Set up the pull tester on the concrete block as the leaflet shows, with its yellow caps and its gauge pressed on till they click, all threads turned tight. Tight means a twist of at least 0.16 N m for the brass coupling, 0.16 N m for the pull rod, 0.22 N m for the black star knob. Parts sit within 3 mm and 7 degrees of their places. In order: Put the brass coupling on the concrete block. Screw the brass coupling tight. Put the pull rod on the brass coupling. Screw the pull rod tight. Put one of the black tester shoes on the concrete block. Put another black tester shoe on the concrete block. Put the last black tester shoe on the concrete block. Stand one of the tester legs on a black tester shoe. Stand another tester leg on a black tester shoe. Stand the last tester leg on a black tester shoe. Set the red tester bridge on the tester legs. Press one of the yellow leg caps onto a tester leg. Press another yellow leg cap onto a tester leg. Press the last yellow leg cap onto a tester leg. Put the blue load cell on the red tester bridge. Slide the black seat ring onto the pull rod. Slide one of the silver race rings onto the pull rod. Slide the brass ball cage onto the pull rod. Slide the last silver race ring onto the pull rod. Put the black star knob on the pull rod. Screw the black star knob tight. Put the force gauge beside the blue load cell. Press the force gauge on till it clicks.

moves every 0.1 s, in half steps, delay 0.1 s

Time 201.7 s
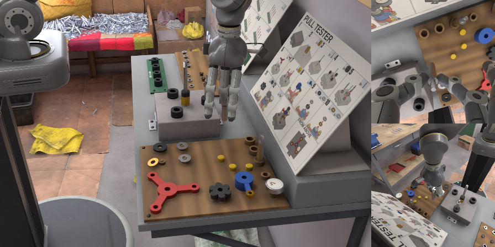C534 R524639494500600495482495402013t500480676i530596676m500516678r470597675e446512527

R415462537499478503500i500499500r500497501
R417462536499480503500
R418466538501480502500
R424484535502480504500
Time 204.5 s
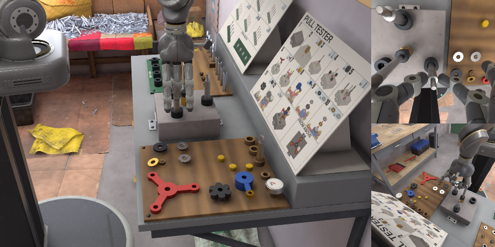C534 R494644509500600495510495401017t500478676i530594676m500519678r470594677e429502527

R519424484t500497500i500517491r500517491
R547452464500502500500i500521488r500517490
R574488446i500517488r500516489
R586512438499504503500i500513490r500514490
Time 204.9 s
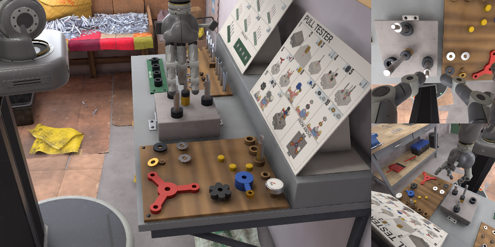C534 R499630505501600495508495400026t500474676i530610668m500523678r470609669e424499524

R586520438i500508493r500511491
R584520439502504499500i500505496r500506495
R584518435501504497500
R586520434499504498500i500501499
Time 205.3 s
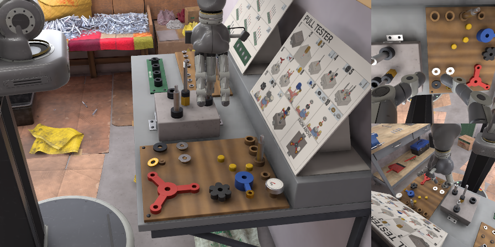C534 R519633492499600495506495400026t500474676i530623658m500524678r470623658e443509524

R585520437499504498500
R585520441501504497500
R584522439501504497500i500503497
R577530443
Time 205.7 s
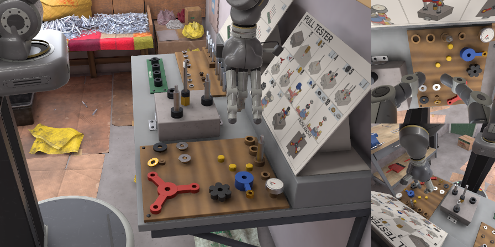C534 R538637478498600495503495400026t500474676i530621660m500524678r470625657e460522518

R564542453500502496500
R537544471
R514540487i500504496
R503524496
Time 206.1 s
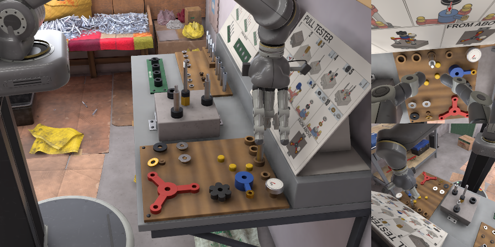C534 R552645469499600496501496400026t500474676i530622659m500524678r470625657e471536511

hold
hold
hold
R499520498
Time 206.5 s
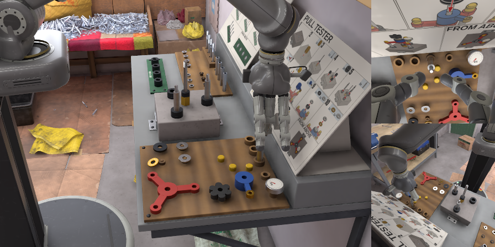C534 R552648468500600495501495400026t500474676i530622659m500524678r470625657e472537511

R500540500
R499550498
R499550498
R498548496500502500500
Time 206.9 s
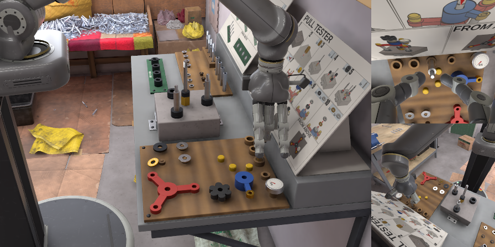C534 R553655469500600495501495400026t500474676i530622659m500524678r470625657e474541511

R498538496t500504500i500503497m500495500
R499520498500500500500t500505500
R499506498500498500500t500505500m500494500
Rt500505500m500494500
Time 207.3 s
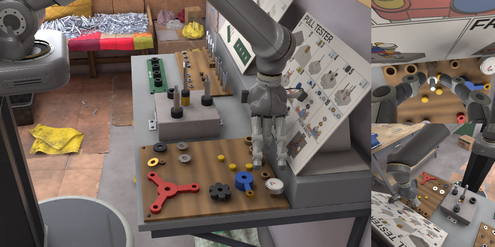C534 R553662469499600495500495400020t500477676i530621660m500520678r470625657e476545510

R497502499t500505500m500494500
Rt500501500m500499500
Rt500503498i500503498m500494497r500498501
Rt500507497i500499501m500488495r500494505
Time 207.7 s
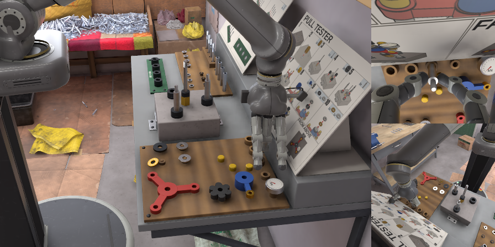C534 R552662469499600495501495400015t500479676i530621660m500517679r470625657e476545510

Rt500510496i500494505m500484493r500493506
Ri500492506m500486494r500492506
Ri500491507m500486494r500492506
R499496498i500492506r500492506
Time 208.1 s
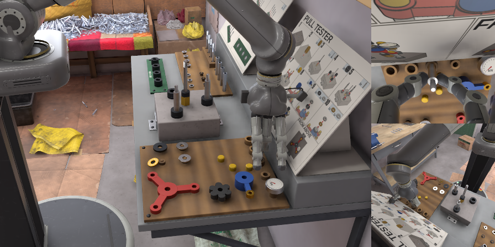C534 R552663469499600495501495400012t500480676i530617664m500516678r470618663e476545510

R499480498i500492505r500492505
R496462506500494500500r500492505
R482450536500478500500i500497502r500492505
R467446565500462500500i500494503r500492505
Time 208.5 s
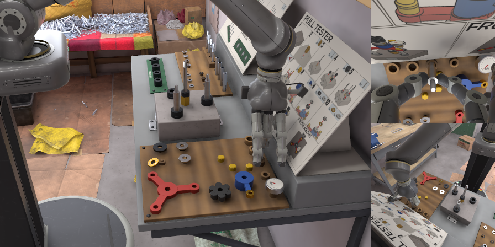C534 R552658470499600495503495400012t500480676i530607671m500516678r470608669e475542511

R461444581500454500500r500492505
R461446584500454500500i500496502r500494503
R460446582501454502500i500496502
R457444581501452502500i500495502r500498501
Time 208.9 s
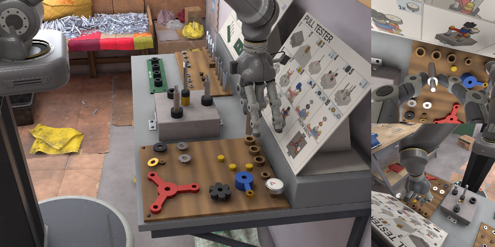C534 R545646487502600495534495406012t500480676i530601673m500516678r470599675e464526518

R455444577501452502500r500497501
R450444575501452502500
R444444572501452502500i500497501
R439444567501452502500
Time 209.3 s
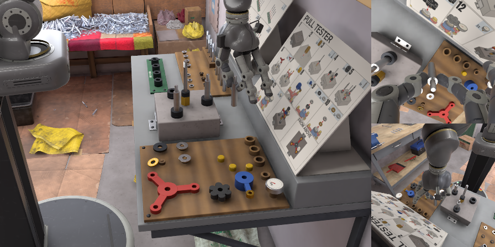C534 R535633505504600496567494426012t500480676i530596675m500516678r470595676e449513522

R435444563499450503500
R432444557499452503500
R426444554502452504500
R422444549502452504500
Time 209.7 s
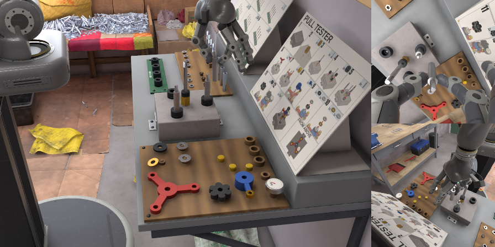C534 R521621520505600497589494456012t500480676i530594676m500516678r470595676e431502521

R422444545501454502500
R420446546501454502500
R417452545499452503500
R421466543499454503500
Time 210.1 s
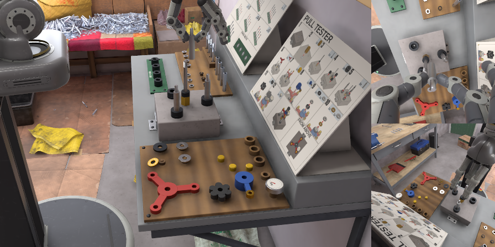C534 R503608531506600499599494491012t500480676i530594676m500516678r470595676e412494516

R443510530501468502500
R469556515501482502500
R489578505
R497580499
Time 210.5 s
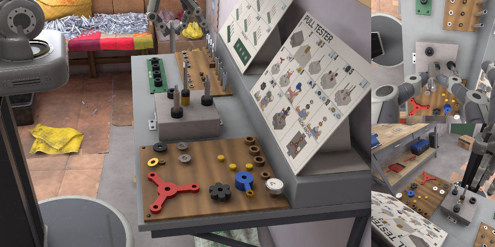C534 R490612538505600500598495518012t500480676i530594676m500516678r470595676e405493514

R498578496
R497574495
R497562495500500500500
R498546496
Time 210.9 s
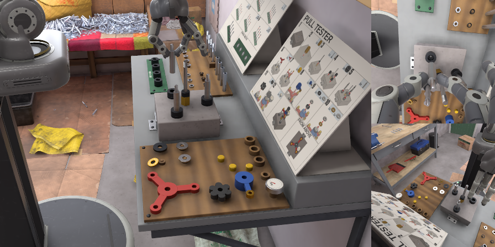C534 R490628539505600500598495518012t500480676i530594676m500516678r470595676e413495518

R499524498
R498506496
hold
hold
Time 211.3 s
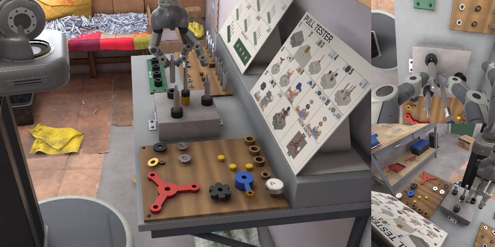C534 R490634538504600500598496518012t500480676i530594676m500516678r470595676e418496520

R499518498
R499536498
R499538498
R496528497
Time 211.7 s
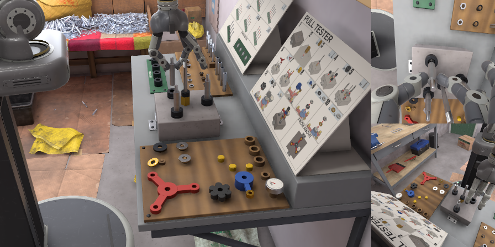C534 R490638538505600500598496518012t500480676i530594676m500516678r470595676e420497521

R496522497
R498520496
R500518496
R498516496
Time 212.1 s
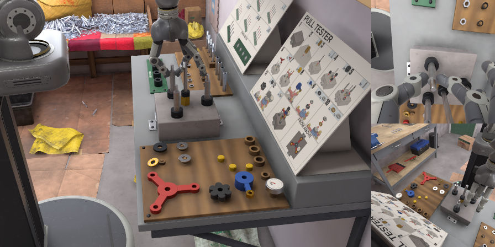C534 R490644538504600500598496518012t500480676i530594676m500516678r470595676e425499523

R499510498
hold
hold
R498502496t500507497m500490496
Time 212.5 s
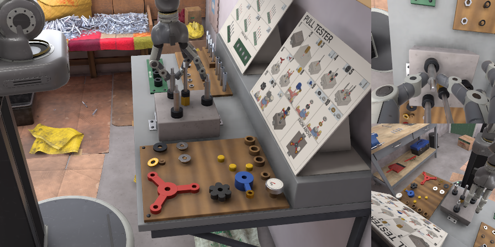C534 R490646538505600500598496518012t500480675i530594676m500516678r470595676e426500524

Rt500502499m500497499
Rt500499500m500501500
R499500498t500498500m500502500
R499490498t500496500m500503500
R499474498t500495500m500504500
R498452496t500495500i500514493m500506500r500515492
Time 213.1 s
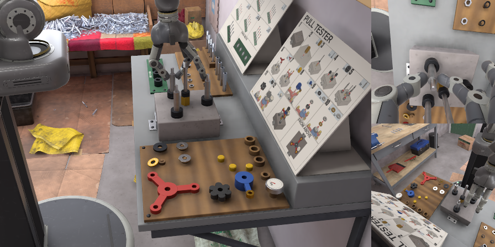C534 R490645539505600500598495518017t500478676i530594676m500518678r470595676e425499523

R498434496t500497500i500517491r500517491
R498424496t500499500i500523486r500520488
R498422496500500500500i500517488r500516489
R499420498i500513490r500513490
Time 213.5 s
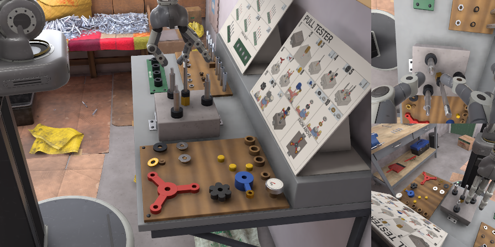C534 R490631538505600500598495518027t500474676i530611668m500524678r470611668e415495519

R499422494500502500500
R497442470499508503500i500504496r500505496
R497466448499516503500t500496500i500502498m500505500
R497504435501522502500t500487500m500513500
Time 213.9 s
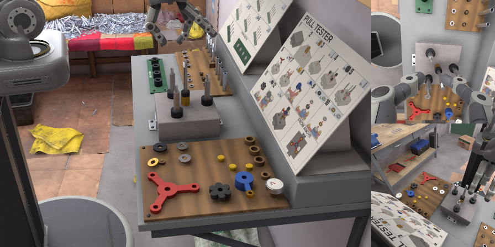C534 R490614536506600500599495515027t500474676i530623658m500524678r470623658e405493513

R495534427501524502500t500479500i500501499m500521500
R495546427499524503500t500474500m500526500r500501499
R495546427498524501500t500471500m500527500
R495546427500524500500t500473500m500527500
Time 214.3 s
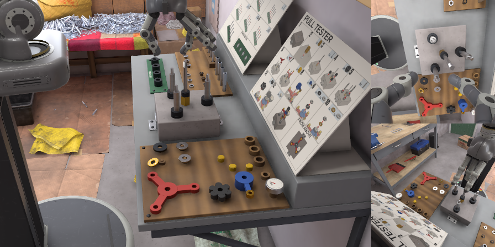C534 R489619521504600500600496497063t500457676i530624657m500543678r470623658e406493512

R494546427500522500500t500480500
R495546427500522500500r500502498
R495546427500524500500
R494546427500524500500
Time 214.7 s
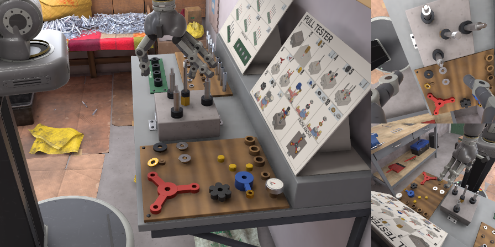C534 R488629505503600499598497479114t500431676i530624657m500569678r470623658e413494511

R495546427499524498500
R495544427497524499500
R495544427498524501500
R495546427500522500500
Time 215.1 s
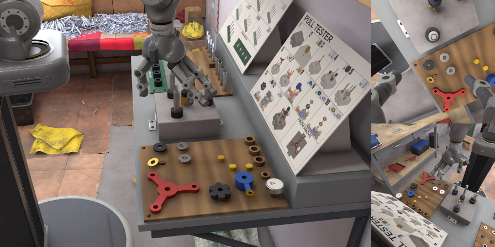C534 R488639489502600498592497461117t500429676i530624657m500569678r470623659e422497510

R495546427500522500500
R494546427500524500500
R495546429499524498500
R496546428499522498500
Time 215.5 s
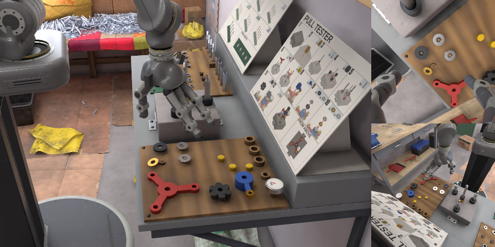C534 R487649473501600498583498445117t500429676i530624657m500569678r470623659e434502505

R494546427500524500500
R495546427500524500500e545532474
R495544427500522500500e541532471
R495542434499522498500e533530468
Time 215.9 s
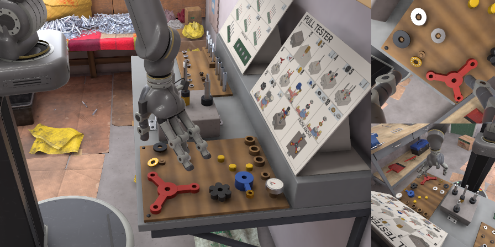C534 R486659458500600498572499430117t500429676i530624657m500569678r470623659e445510497

R494538443499520498500e528528471
R497532462499512498500e520520481
R498526483
R499514498
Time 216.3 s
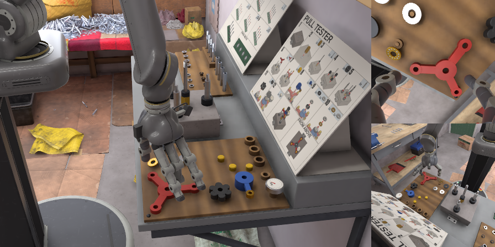C534 R485668444500600499561499421117t500429676i530624657m500569678r470623659e453517489

R502504504500500500500
hold
hold
hold
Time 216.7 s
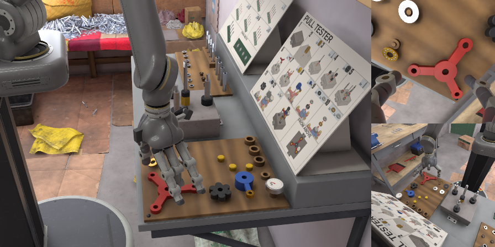C534 R485669445500600498561499421117t500429676i530624657m500569678r470623659e453517489

hold
hold
R497504495
hold
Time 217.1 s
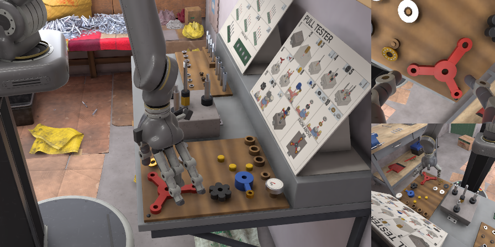C534 R485669445500600499561499421117t500429676i530624657m500569678r470623659e453517488

hold
hold
R503516505
R503532505
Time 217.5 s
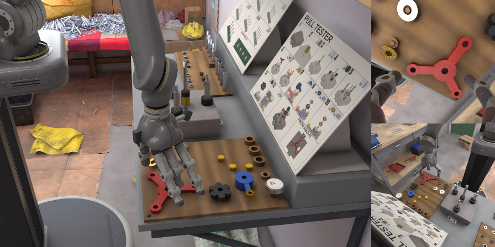C534 R485669444500600499561499421117t500429676i530624657m500569678r470623659e453517488

R501536502
R499530498t500505500m500497500r500502498
R499516498499498498500t500506500m500496500
Rt500505500m500496500
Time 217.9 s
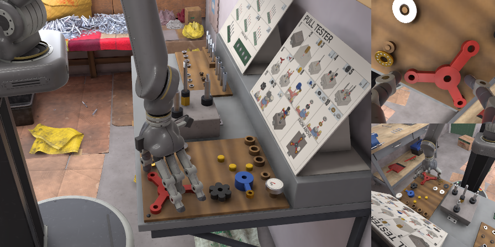C534 R486676445500600499561499421116t500430676i530624657m500569678r470623659e457521486

Rm500496500
R499504498m500496500
Rm500496500
Rt500503500m500496500
